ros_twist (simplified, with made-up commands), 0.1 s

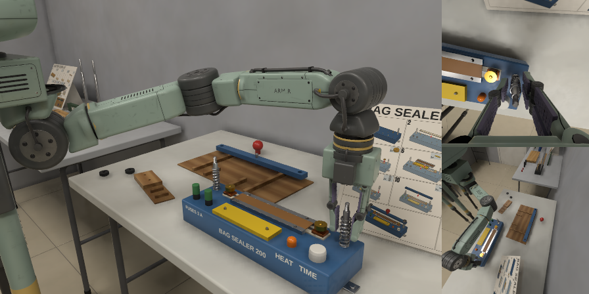R 558 -535 105, 0 0 -100, 21 -98 0, 27. Base. Camera 17 -796 462, 64 69 -33, 73 -69 -4

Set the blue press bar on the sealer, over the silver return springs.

twist: {linear: {x: 0.001, y: 0.001, z: 0.104}, angular: {x: 0.00, y: 0.00, z: 0.00}}
gripper: {position: 0.027}
cmd_vel: {linear: {x: 0.000, y: 0.000}, angular: {z: 0.00}}
